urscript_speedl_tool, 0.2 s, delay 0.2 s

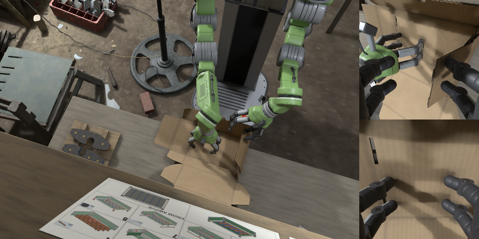R 81 1381 451, -2 99 -10, 95 -1 -31, 64, tips 18 -39 147, 18 40 147, -18 40 146, -18 -40 146. L 214 1242 469, -56 82 -15, 82 50 -29, 65, tips 18 41 146, 18 -40 146, -18 -40 146, -18 40 146. Base. Camera 1400, -1 92 38, 100 2 0

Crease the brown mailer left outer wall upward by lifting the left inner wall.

speedl(in_tool([0.000, 0.000, 0.000, 0.00, 0.00, 0.00]), a=5) # right
rq_move(112) # right
set_thumb([0.000, 0.000, 0.000]) # right
set_index([0.000, 0.000, 0.000]) # right
set_middle([0.000, 0.000, 0.000]) # right
set_ring([0.000, 0.000, 0.000]) # right
speedl(in_tool([-0.004, 0.003, -0.025, -0.04, -0.02, -0.01]), a=5) # left
rq_move(128) # left
set_thumb([-0.001, -0.006, 0.002]) # left
set_index([0.000, 0.000, 0.000]) # left
set_middle([0.000, 0.000, 0.000]) # left
set_ring([0.000, 0.000, 0.000]) # left
set_base([0.000, 0.000, 0.00])
